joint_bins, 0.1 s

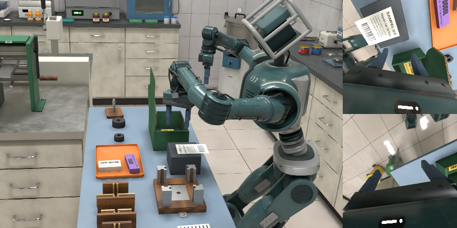R joints 99 73 -69 128 -68 111 -120, 311 -289 1038, 0 0 -100, 0 100 0, 110. L joints 107 49 -91 116 105 -96 -40, 392 186 998, 0 0 -100, 96 -29 0, 62. Torso joints 330. Base. Camera 248 1721 1656, 10 -92 -37, -99 -13 4

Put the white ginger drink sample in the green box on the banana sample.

129 128 128 128 129 129 128 255 129 136 126 121 126 126 100 144 127 128 128 128
